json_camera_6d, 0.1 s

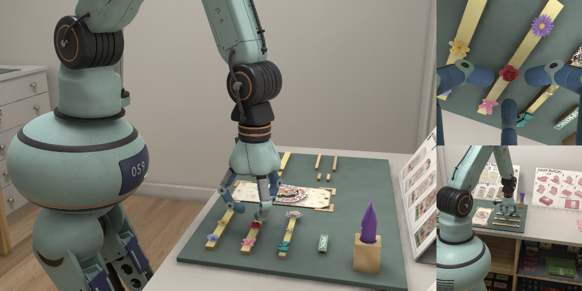R 70 130 910, 3 95 30, 96 6 -27, 36, tips 0 -26 133, 23 13 133, -23 13 133. Base. Camera 446, -2 -95 -30
{"arm": {"position": [0.070, 0.130, 0.910], "rotation": [0.275, -0.297, 0.914, 0.961, 0.060, -0.270], "gripper": 0.036, "thumb": [0.000, -0.026, 0.133], "index": [0.023, 0.013, 0.133], "middle": [-0.023, 0.013, 0.133]}, "base": [0.000, 0.000, 0.000]}

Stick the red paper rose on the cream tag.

{"arm": {"position": [0.070, 0.131, 0.909], "rotation": [0.278, -0.289, 0.916, 0.960, 0.063, -0.272], "gripper": 0.036, "thumb": [0.000, -0.026, 0.133], "index": [0.023, 0.012, 0.132], "middle": [-0.023, 0.013, 0.133]}, "base": [0.000, 0.000, 0.000]}
